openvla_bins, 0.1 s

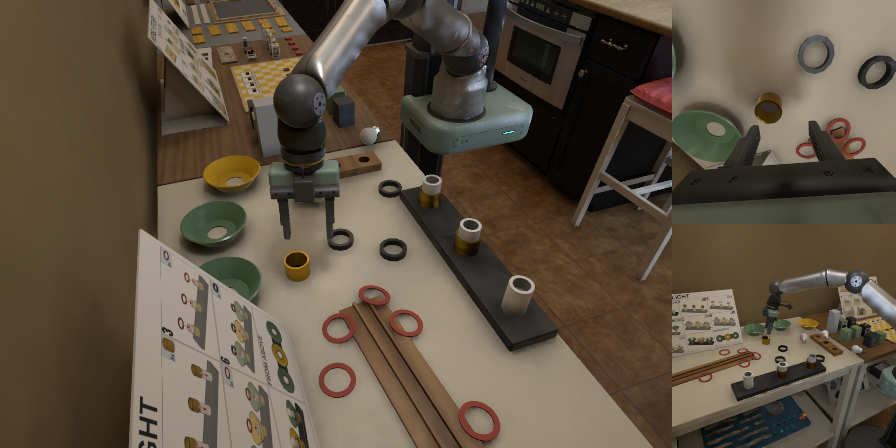R -48 11 764, 3 87 50, 100 -4 1, 63. Base. Camera 1424, -3 -76 -65

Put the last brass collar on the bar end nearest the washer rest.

123 133 132 127 131 130 145 128 128 128
